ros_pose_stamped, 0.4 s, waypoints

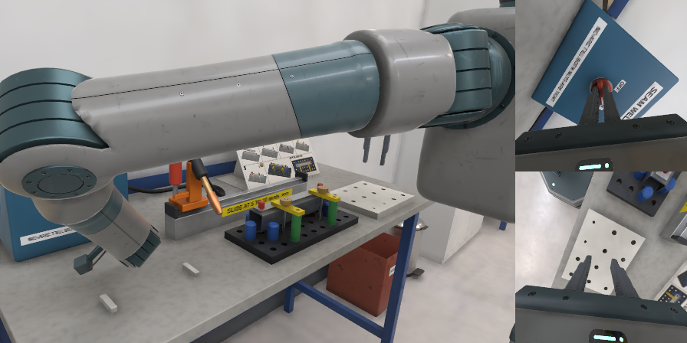R 451 -395 158, 0 0 -100, 96 30 0, 44. L 709 453 129, 100 0 0, 0 71 71, 10. Base. Camera -98 726 444, 67 -69 -28, -71 -71 6
right_pose: {position: {x: 0.4506, y: -0.3954, z: 0.1582}, orientation: {x: 0.593, y: 0.805, z: 0.001, w: 0.000}}
right_gripper: {position: 0.0436}
left_pose: {position: {x: 0.7091, y: 0.4528, z: 0.1292}, orientation: {x: 0.272, y: 0.653, z: 0.270, w: 0.653}}
left_gripper: {position: 0.0099}
base: {forward: 0.0000, left: 0.0000, turn_left: 0.000}

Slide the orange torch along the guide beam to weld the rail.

right_pose: {position: {x: 0.4504, y: -0.3963, z: 0.1579}, orientation: {x: 0.593, y: 0.805, z: 0.001, w: 0.000}}
left_pose: {position: {x: 0.7062, y: 0.4504, z: 0.1299}, orientation: {x: 0.272, y: 0.654, z: 0.269, w: 0.653}}
left_gripper: {position: 0.0459}
